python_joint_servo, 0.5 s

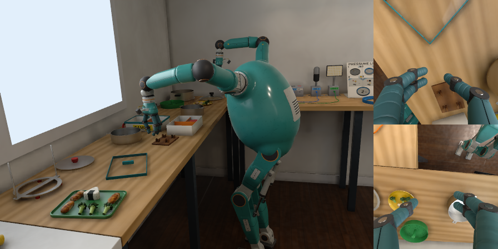R joints 21 127 9 107 -54 83 95, 398 -388 244, 8 3 -100, -34 94 0, 70, tips 0 -44 146, 12 43 147, -12 43 147. L joints 99 119 -91 104 -74 78 -10, 353 551 100, -1 0 -100, 97 -24 0, 31, tips 0 25 146, 12 -24 147, -12 -24 146. Torso joints 437. Base. Camera -521 1713 507, 49 -84 -26, -87 -49 -7
right.servo_j([0.364, 2.211, 0.149, 1.867, -0.937, 1.450, 1.654])
right.gripper.move(0.070)
right.move_thumb(0.000, -0.044, 0.146)
right.move_index(0.012, 0.043, 0.147)
right.move_middle(-0.012, 0.043, 0.147)
left.servo_j([1.721, 2.075, -1.591, 1.812, -1.289, 1.360, -0.172])
left.gripper.move(0.031)
left.move_thumb(0.000, 0.025, 0.146)
left.move_index(0.012, -0.024, 0.147)
left.move_middle(-0.012, -0.024, 0.146)
torso.move(0.437)
base.move(0.000, 0.000, 0.000)

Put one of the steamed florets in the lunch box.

right.servo_j([0.354, 2.213, 0.151, 1.867, -0.937, 1.445, 1.653])
left.servo_j([1.712, 2.340, -1.754, 1.748, -1.264, 1.303, -0.175])
left.gripper.move(0.032)
torso.move(0.438)
